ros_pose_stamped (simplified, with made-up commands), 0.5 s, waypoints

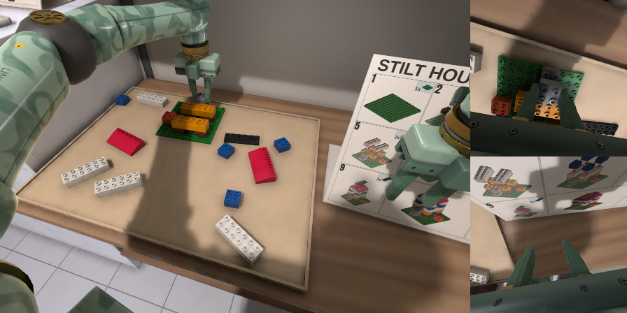R 497 -126 131, 0 0 -100, 23 -97 0, 43. L 662 383 66, 0 0 -100, 24 -97 0, 30. Base. Head 27 48. Camera 195 36 441, 60 30 -74, 45 -89 0
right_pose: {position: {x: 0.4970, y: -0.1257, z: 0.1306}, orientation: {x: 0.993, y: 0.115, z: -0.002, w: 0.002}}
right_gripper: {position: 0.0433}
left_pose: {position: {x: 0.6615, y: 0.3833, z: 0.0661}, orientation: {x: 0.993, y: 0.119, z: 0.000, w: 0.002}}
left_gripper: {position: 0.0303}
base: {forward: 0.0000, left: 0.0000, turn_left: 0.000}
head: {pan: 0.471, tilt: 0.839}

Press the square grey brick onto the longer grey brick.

left_pose: {position: {x: 0.6573, y: 0.3842, z: 0.0615}, orientation: {x: 0.992, y: 0.123, z: -0.005, w: 0.003}}
left_gripper: {position: 0.0000}
base: {forward: 0.0000, left: -0.0001, turn_left: 0.000}
head: {pan: 0.470, tilt: 0.839}
